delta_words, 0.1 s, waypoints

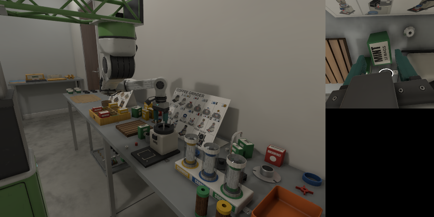R -9 381 967, 0 100 0, 73 0 -68, 64. Base. Camera 483, 0 30 95, 100 -1 0

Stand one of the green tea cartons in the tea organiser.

R right 1 down 16 near 1 tipaway 0 B500500500
